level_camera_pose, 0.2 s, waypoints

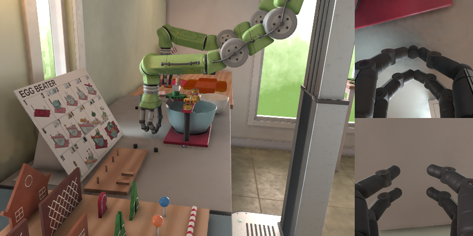R -55 318 1580, 0 100 0, -27 0 -96, 35, tips 18 -26 146, 18 26 147, -18 26 147, -18 -26 147. L -93 416 1144, 0 100 0, -39 0 -92, 10, tips 18 12 146, 18 -14 146, -18 -5 146, -18 6 146. Base. Camera 1269, 1 31 95, 100 -3 0
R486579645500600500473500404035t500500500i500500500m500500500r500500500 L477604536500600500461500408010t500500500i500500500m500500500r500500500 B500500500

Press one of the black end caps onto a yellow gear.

L475597535500600500461500408000t500487495i500520490m500519490r500483491
